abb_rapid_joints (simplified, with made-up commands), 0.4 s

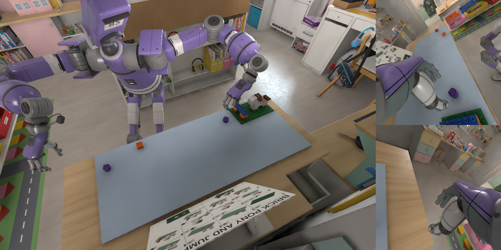R joints 136 50 -101 116 60 -82 87, 556 -180 161, 0 0 -100, 95 -30 0, 51, tips 14 14 124, 23 80 126, 7 80 125, -10 40 66. L joints 100 123 -86 88 143 -79 -98, 208 565 131, 0 -2 -100, -61 79 -1, 57, tips 15 -11 124, 23 -84 126, 6 -83 125, -10 -40 66. Torso joints 326. Base. Camera 861 402 753, -64 -7 -77, -4 100 -5
T_ROB_R: MoveAbsJ [135.9,49.7,-100.7,115.6,59.7,-81.7,86.5], v10, fine, tool0;
T_ROB_R: g_MoveTo 51.0;
T_ROB_R: Set_thumb [14.5,13.7,124.0];
T_ROB_R: Set_index [23.3,79.8,125.5];
T_ROB_R: Set_middle [6.6,79.5,125.3];
T_ROB_R: Set_ring [-10.0,40.2,66.1];
T_ROB_L: MoveAbsJ [99.6,123.2,-85.7,87.5,142.5,-78.6,-98.0], v10, fine, tool0;
T_ROB_L: g_MoveTo 57.3;
T_ROB_L: Set_thumb [14.7,-11.1,124.4];
T_ROB_L: Set_index [23.5,-84.1,125.5];
T_ROB_L: Set_middle [6.2,-82.8,125.1];
T_ROB_L: Set_ring [-10.0,-40.2,65.8];
Set_torso [325.6];
Set_base [0.0,0.0,0.0];

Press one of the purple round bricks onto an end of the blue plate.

T_ROB_R: g_MoveTo 51.6;
T_ROB_R: Set_thumb [14.6,13.0,124.0];
T_ROB_R: Set_middle [6.5,79.7,125.4];
T_ROB_R: Set_ring [-9.9,40.2,66.2];
T_ROB_L: MoveAbsJ [100.6,126.4,-92.8,96.0,142.6,-62.2,-90.2], v100, fine, tool0;
T_ROB_L: g_MoveTo 51.9;
T_ROB_L: Set_thumb [14.7,-13.4,124.4];
T_ROB_L: Set_index [23.5,-80.8,125.5];
T_ROB_L: Set_middle [6.2,-80.7,125.2];
T_ROB_L: Set_ring [-10.0,-40.2,66.6];
Set_base [-0.1,0.0,0.0];
